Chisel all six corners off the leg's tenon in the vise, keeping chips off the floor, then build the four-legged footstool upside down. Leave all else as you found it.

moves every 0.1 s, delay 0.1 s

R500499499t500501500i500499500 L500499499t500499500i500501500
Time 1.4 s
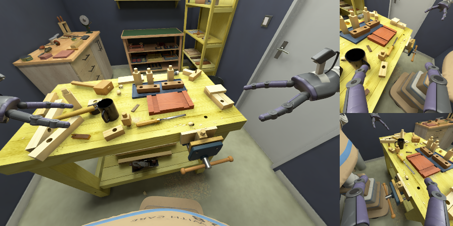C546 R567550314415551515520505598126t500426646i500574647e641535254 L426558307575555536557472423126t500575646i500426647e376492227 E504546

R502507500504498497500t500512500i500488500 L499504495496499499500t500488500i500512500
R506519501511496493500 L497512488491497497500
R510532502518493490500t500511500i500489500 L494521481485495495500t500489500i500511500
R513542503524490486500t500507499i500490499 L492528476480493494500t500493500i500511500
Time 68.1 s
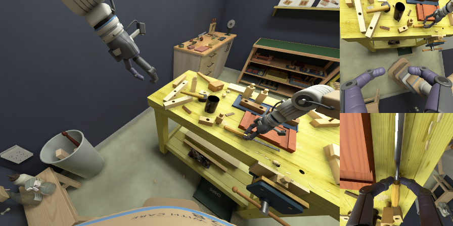C547 R606626334479597514445500416010t500487645i500514646e627539274 L485547334541591512570477433046t500532630i500469631e414494290 E504546

R485454479t500513495i500479491
R476456478501500501500t500516493i500475488
R469458480502499503500t500519490i500472485
R464463484504499505500t500522489i500469482
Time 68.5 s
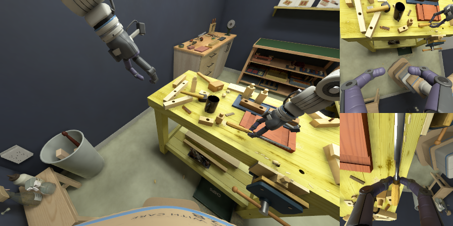C546 R599608326478596516445502416011t500486646i500514646e633531266 L484547334541591512570477433046t500532630i500469631e414494291 E504546

R458469490507498508500t500524487i500466479
R453476496510497511500t500524487i500464478
R450483502512496513500
R449488506514496514500
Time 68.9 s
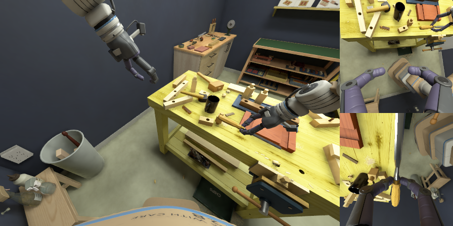C546 R581597324466590527448506415010t500487645i500514646e636529262 L485547335541591512570477433046t500532630i500469631e415494291 E504546

R448489507515496514500e501511500
R448489507515496515500e500512502
R449489506515496515500e497516505
R448489507515496515500e495519508
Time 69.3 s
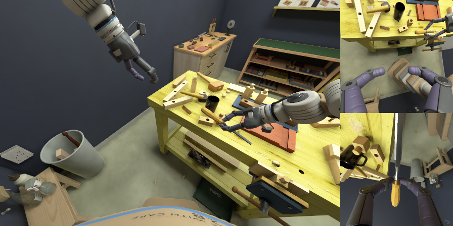C546 R559593327448575541451513414010t500487645i500514646e636534262 L485547335541591512570477433046t500532630i500469631e414494291 E504546

R447489507516496515500e491521512
R448490508515497515500e489524514
R448490507515497515500e487529515
R449489508516496515500e483532516
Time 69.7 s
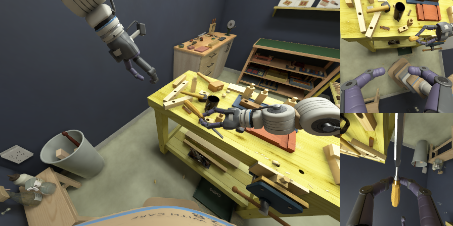C546 R537588331432552552452522415010t500487645i500514646e633542266 L485547335541591512570478433046t500532630i500469631e415494291 E504546

R449490508516496515500e477535518
R448490508516497515500
R448490508515497515500
R452491507514497513500
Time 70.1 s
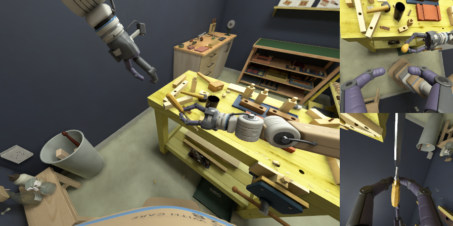C547 R515584335421524556451530418010t500487645i500514646e624556273 L485547335541591512570478433046t500532630i500469631e415494291 E504546

R463493505512498510500
R476495503508499507500
R489497501504500504500
hold
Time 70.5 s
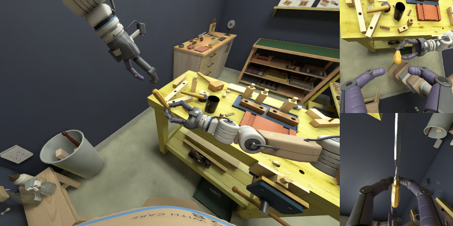C547 R502581337417506556449535421010t500487645i500514646e612568278 L485547334541591512570477433046t500532630i500469631e415494291 E504546

hold
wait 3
R501499499
hold
hold
